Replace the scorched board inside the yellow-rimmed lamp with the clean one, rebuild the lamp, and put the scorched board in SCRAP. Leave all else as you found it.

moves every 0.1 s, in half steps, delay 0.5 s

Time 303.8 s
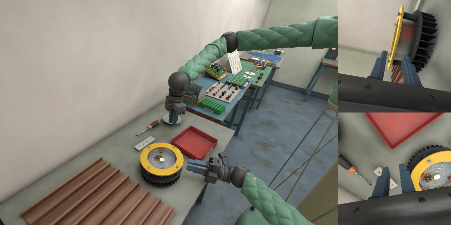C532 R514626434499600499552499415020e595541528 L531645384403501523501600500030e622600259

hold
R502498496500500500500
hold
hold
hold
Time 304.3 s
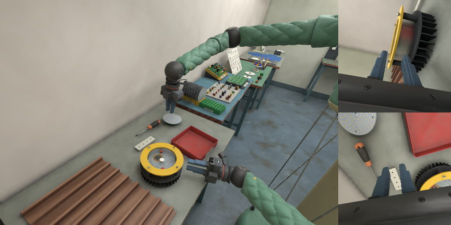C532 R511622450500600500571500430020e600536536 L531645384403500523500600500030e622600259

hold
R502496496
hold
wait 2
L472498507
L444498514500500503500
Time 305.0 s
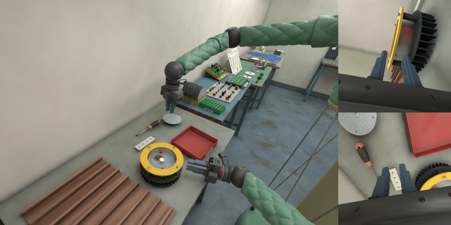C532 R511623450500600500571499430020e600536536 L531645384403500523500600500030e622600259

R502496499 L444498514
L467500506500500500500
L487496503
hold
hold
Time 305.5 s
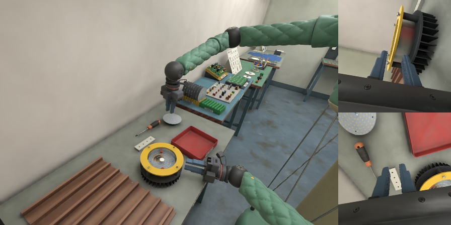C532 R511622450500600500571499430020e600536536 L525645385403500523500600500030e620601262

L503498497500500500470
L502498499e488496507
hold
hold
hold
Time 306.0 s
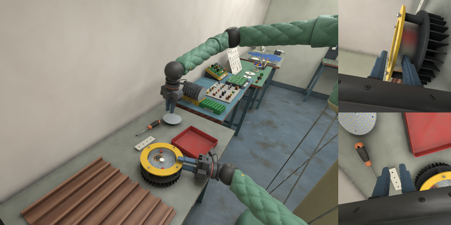C532 R511622450500600500571499430020e600536536 L521645387403500523500600500030e618601264

hold
hold
hold
hold
hold
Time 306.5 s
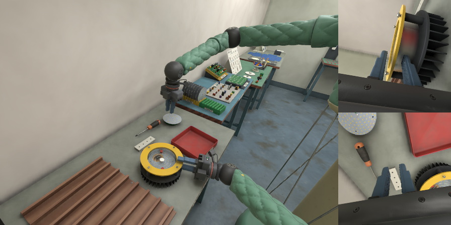C532 R511623450501600500571499430020e600536536 L521645387403500523500600500023e617600264

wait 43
L502494499
L502488499
L502484499
L500484497
L503486497
hold
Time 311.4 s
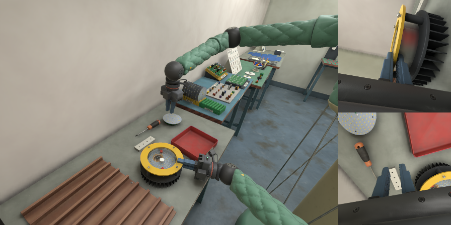C532 R511622450500600500571499430020e600536536 L521645387403500523500600499007e617600264

hold
hold
hold
hold
hold
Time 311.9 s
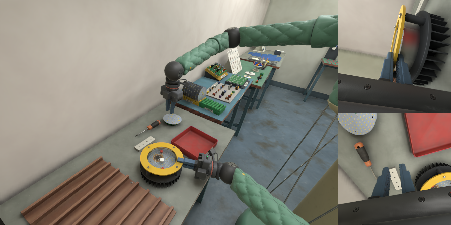C532 R511623450501600500571499430020e600536536 L520644386403502523502600499007e617599263

hold
hold
hold
hold
hold
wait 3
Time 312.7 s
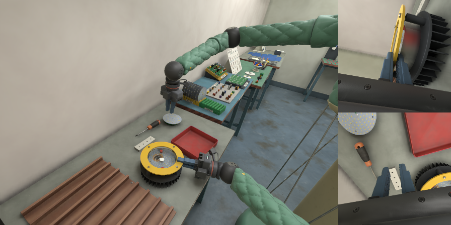C532 R511622450501600500571499430020e600536536 L521644387403502523502600500007e617599263

hold
hold
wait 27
R492502455 L502494499
R480506415
R474508392e435522411 L502496496
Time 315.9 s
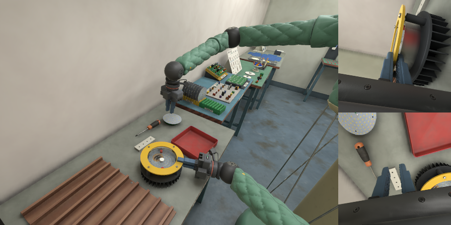C532 R511623450501600500571499430020e600536536 L521644387403502523502600500007e617599263

R473508393e436514408 L502496496
R476508394e442520406 L500496497
R477506398e447522406
R475508396
R475508399
R475508396
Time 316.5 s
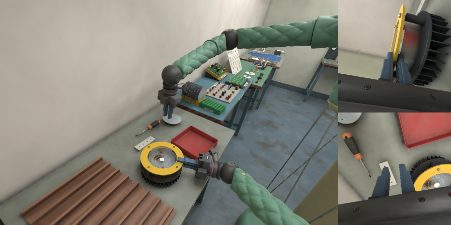C532 R507624434501600500571499430020e590539522 L521644386403501523501600500007e617600263

R477506398
R475506396
R476508401
R478512402
R479518414
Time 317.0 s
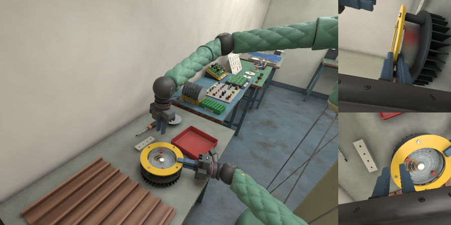C532 R500628407501600500571499430020e578543499 L521644386403501523501600500007e617600263

R487534443
R496546473
R502534496
R503510503 L503494503
hold
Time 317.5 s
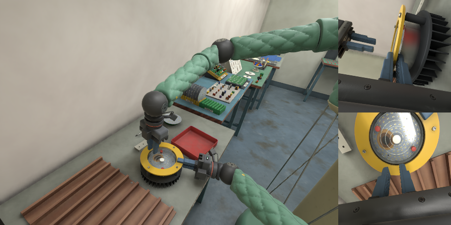C532 R493631380501600500571499430020e571547474 L521644386403501523501600500007e617600263

hold
hold
hold
R503496503
R502496506
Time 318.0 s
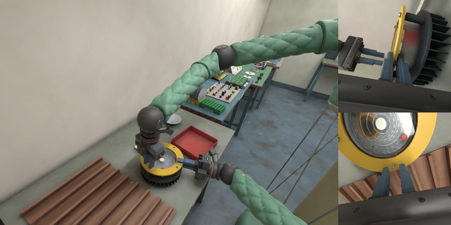C532 R491639374501600500571499430020e571550468 L521644386403501523501600500007e617600263

hold
hold
hold
hold
hold
hold
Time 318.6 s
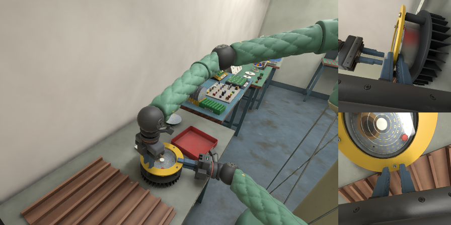C532 R491639375501600500571500430020e571550469 L521644386403501523501600500007e617600263

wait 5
R504506502
R506516501
R506518501
R504512502
R503504503
hold
hold
R503496500500500500493
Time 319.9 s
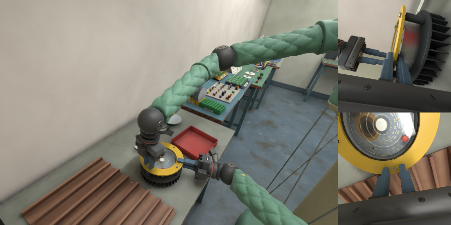C532 R492642375501600500571499430020e571552468 L521644386403501523501600500007e617600263

hold
R504496502500500500494
R504498502500500500495
R504498502500500500497
R503498500500500500497
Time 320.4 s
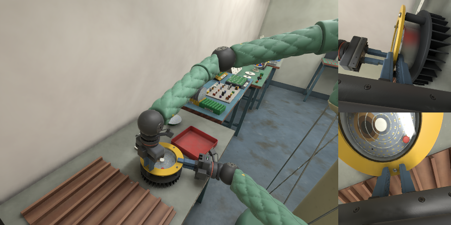C532 R491643375501600500571499430016e572552468 L521644386403501523501600500007e617600263

hold
hold
hold
hold
hold
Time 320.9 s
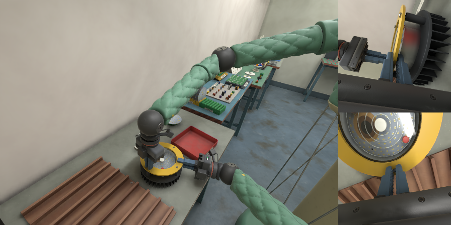C532 R492643375501600500571500430006e572552468 L521644386403501523501600500007e617600263

hold
R503498503498538501500
R503498503498578501500
R503498503500596500500
R501496502500596500500
R501496502500598500500
R503496503500598500500
R503496503500598500500
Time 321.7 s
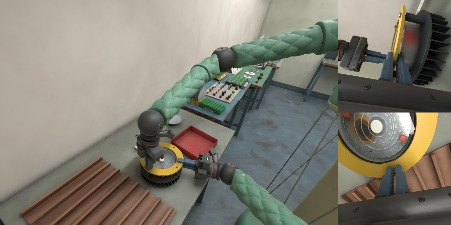C532 R492643375500600499550499414006e572553468 L521644386403501523501600500007e617600263

R501496504500590500500
R501496504501558502500
R502496506501514502500
R504496505500456500500
R504496505500412500500
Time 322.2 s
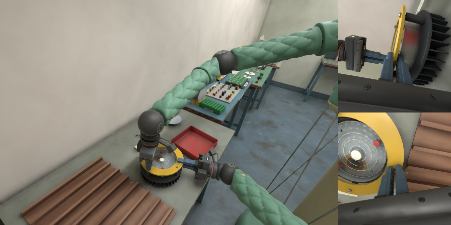C532 R492643374500600499466500406006e574557468 L521644386403501523501600500007e617600263

R504496505500390500500
R503496503500382500500
R503496503500382500500
R503496503501382502500
R503496503501386502500
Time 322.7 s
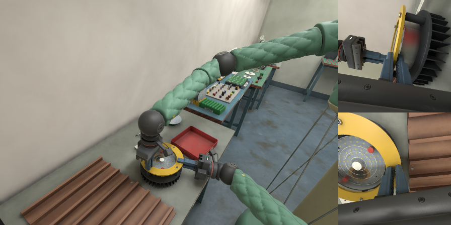C532 R492643374500600499470499404006e573557468 L521644386403501523501600500007e617600263

R503496503500386500500
R503496503500384500500
R504496502500384500500
R503496500500386500500
R503496500500386500500
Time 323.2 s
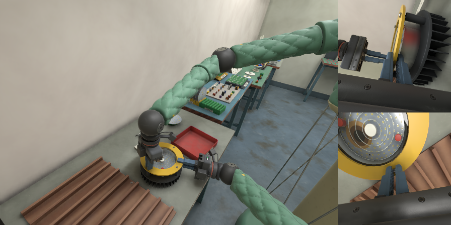C532 R492643375500600500568500427006e572552468 L521644386403501523501600500007e617600263

R504496502500386500500
R504496502500384500500
R504496502500386500500
R506496501500388500500
R506496501502384499500
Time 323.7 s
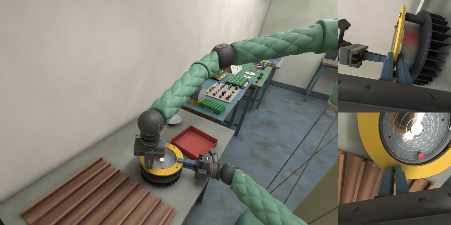C532 R491643375500600500598500521006e570548467 L521644386403501523501600500007e617600263

R507496502502386499500
R505496503502386499500
R505496503500390500500
R505496503500430500500
hold
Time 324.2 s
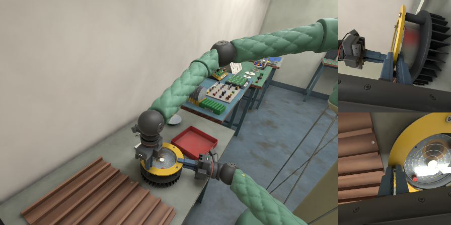C532 R491643375500600500530500595006e569545467 L521644386403501523501600500007e617600263

hold
hold
hold
hold
hold
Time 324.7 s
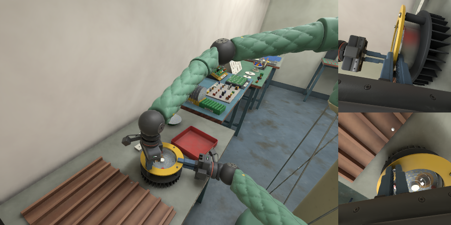C532 R491643374499600500460500592007e569543467 L521644386403501524501600500007e617600263

R504494505 L501490502
R504492505 L501488502
R504490505502500499500 L501486502
R504490505 L500486500
hold
R505494503 L502488499
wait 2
R503496503
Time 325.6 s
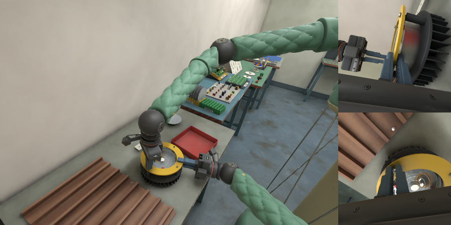C532 R491642375499600500459500591007e569543467 L521644387403502523502600500007e617600263

hold
hold
hold
hold
hold
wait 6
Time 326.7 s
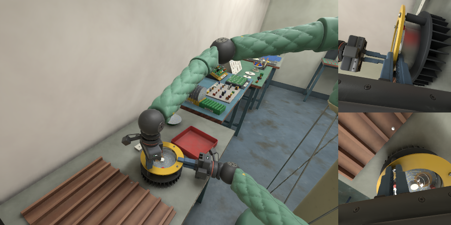C532 R492642375500600500460499592007e568543467 L521643386403502524502600500007e617599262

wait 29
R504496502500500500513
hold
hold
hold
hold
hold
hold
hold
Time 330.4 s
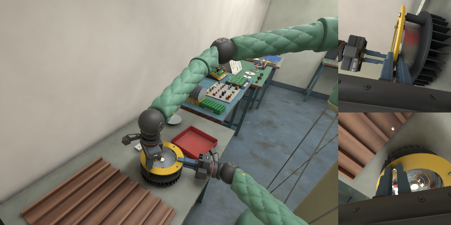C532 R492642375500600500460500592020e569543467 L520643386403502523502600500007e617600263

R504478502
R510466502500504500500
R531470506500516500500 L503494500
R556488506500528500500 L503496500
R568494507500534500500 L503498503
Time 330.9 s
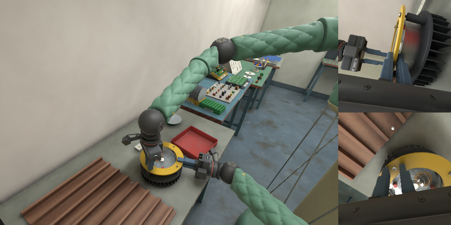C532 R492642375500600500460500592020e568543467 L520643386403501523502600500007e617600263

R570496507500536500500 L503496503
R569498509499536498500 L501496502
R569498506499536498500
R569498506500534500500
R566498506500540500500
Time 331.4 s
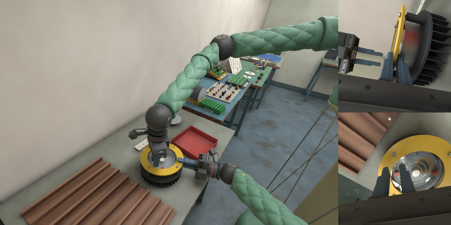C532 R501637375500600501476499597020e569540475 L521644386403501523501600500007e617600263

R542498504500562500500
R517496502499586498500
R504496502499598498500
R500498503500602500500
R501498502500604500500
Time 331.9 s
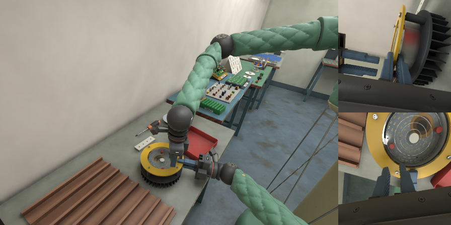C532 R518637377500600501510500600020e572541485 L521644386403501523501600500007e618600263

R504496502500602500500
R504494502500602500500
R504498502500602500500
R501496502500604500500
R501498502500604500500
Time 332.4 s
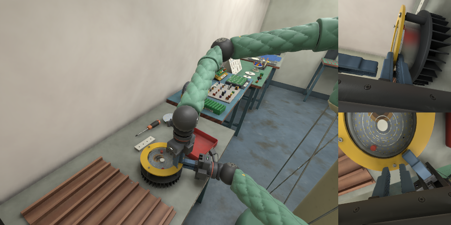C532 R520637377500600500582499557020e574547486 L521644386403501523501600500007e618600263

R501496502501602502500
R504498502501596502500
R504502502498562501500
R501508502
hold
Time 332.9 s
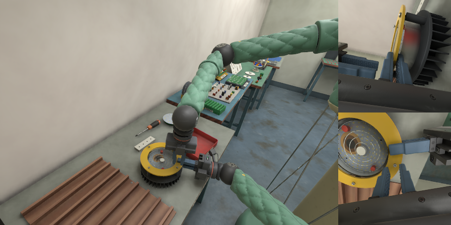C532 R520637377501600500595499469020e577553487 L521644386403501523501600500007e618600263

hold
hold
hold
hold
hold
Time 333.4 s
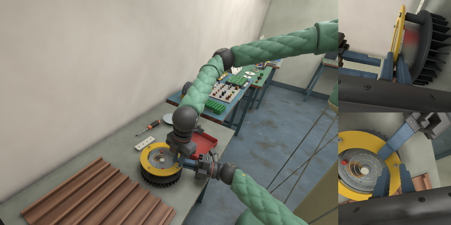C532 R520639377500600499571499430020e579558487 L521644386403501523501600500007e618600263

hold
hold
R506508501
R507518499
R506520501
R503512500
R503506503
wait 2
R501496502500500500493
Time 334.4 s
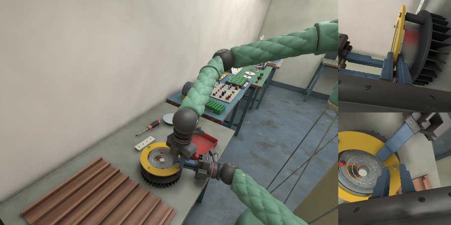C532 R521641377500600499572499430020e579559486 L521644386403501523501600500007e618600263

hold
hold
R501496502500500500495
hold
R504496502500500500497
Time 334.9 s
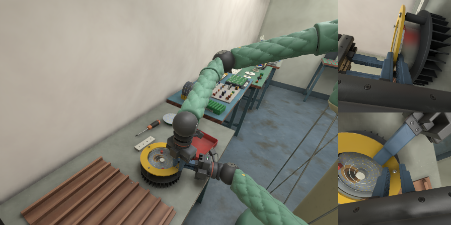C532 R521643377500600499572499430020e579560486 L521644386403501523501600500007e618600263

hold
hold
hold
hold
hold
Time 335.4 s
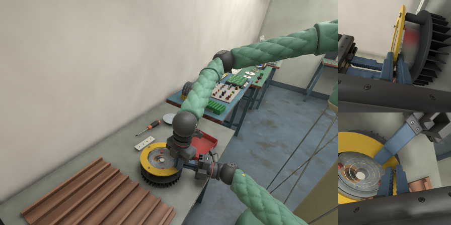C532 R521643377501600500572499430007e579560486 L521644386403501523501600500007e618600263

hold
hold
R503496500500540500500
R503496500500578500500
R503496500500594500500
R504496502500596500500
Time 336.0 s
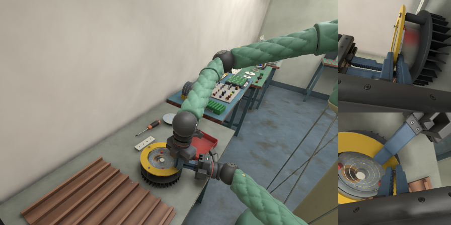C532 R521643377500600500572499430007e579560486 L521644386403501523501600500007e618600263

R503496503500596500500
R503496503500594500500
R503496503500594500500
R503498503500592500500
R503496503500558500500
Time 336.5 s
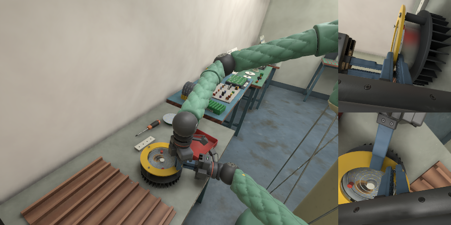C532 R521643377500600499517499401007e582565486 L521644386403501523501600500007e618600263

R503496503500516500500
R503496503500456500500
R503496503500410500500
R503496503500390500500
R503496503501384502500
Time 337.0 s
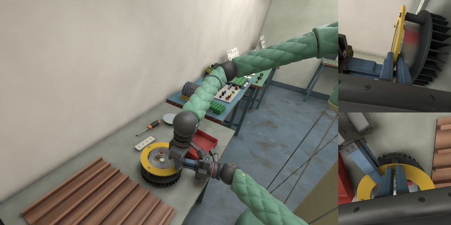C532 R521643377500600499444499417007e586573485 L521644386403501523501600500007e618600263

R503494503501382502500
R503494503500384500500
R503494503500386500500
R501494502500386500500
R501496502500384500500
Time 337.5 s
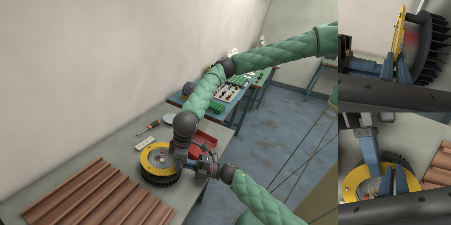C532 R521643377500600500512500401007e582566486 L521644386403501523501600500007e617600263

R503496500500384500500
R504494502500386500500
R504496502500386500500
R504498502500384500500
R504498502500386500500
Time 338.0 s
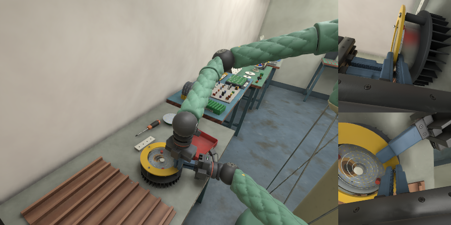C532 R520643377501600500592499461007e578557486 L521644386403501523501600500007e617600263

R504498502500386500500
R504498502502384499500
R504498502502386499500
R504498502502386499500
R504498502500386500500
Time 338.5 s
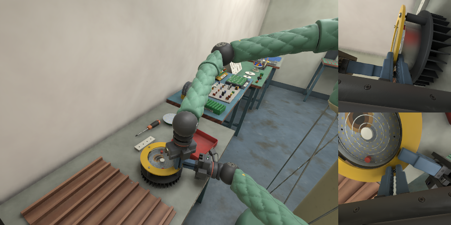C532 R520643377500600500581500559007e575549485 L521644386403501523501600500007e617600263

R505498503500394500500
R505498503502430499500
R505498503502472499500
hold
hold
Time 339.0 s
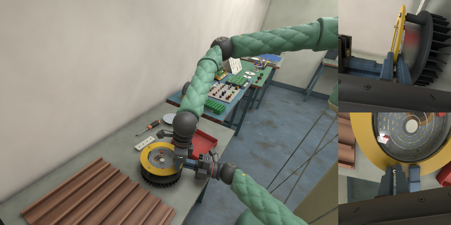C532 R520643377499600500490500600007e572543484 L521644386403501523501600500007e617600263

hold
hold
R505496503 L501494502
R505494503 L501492502
R505492503 L501490502
R505492503 L501490502
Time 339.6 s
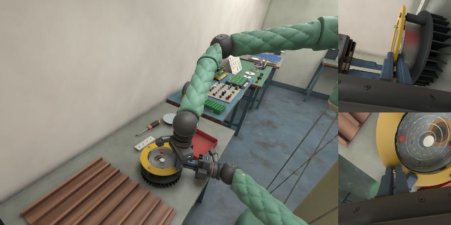C532 R520643376499600500459500591007e572541483 L521644386403501523501600500007e617600263

hold
hold
hold
hold
hold
hold
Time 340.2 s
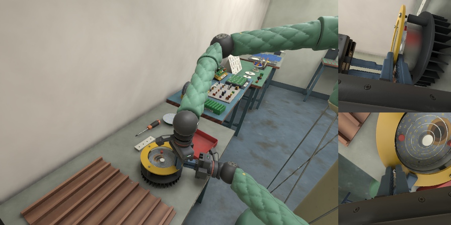C532 R520642377499600500460500591007e572540484 L521643386403501523501600500007e617600263

R504498502502502499513
hold
hold
R503498503
hold
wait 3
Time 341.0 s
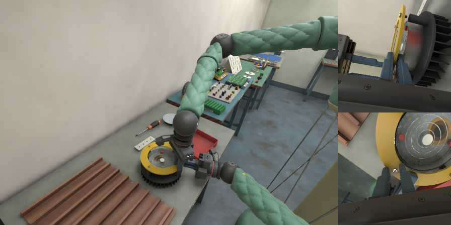C532 R520642377500600501460499592020e571540483 L521643386403501523501600500007e617600263

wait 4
R503476500
R502456506498502501500
R497442525498510501500
R493446549500522500500
R490462567499532498500
R491482574499536498500
R489492581500538500500e517498543
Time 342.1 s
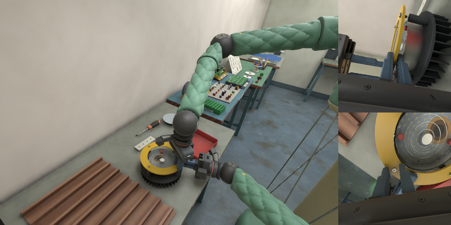C532 R520639377500600501460499592020e571538485 L521643386403501523500600500007e617600263

R489492581500538500500
R489490578500538500500
R489492578500538500500
R487492580500538500500
R487492580500538500500
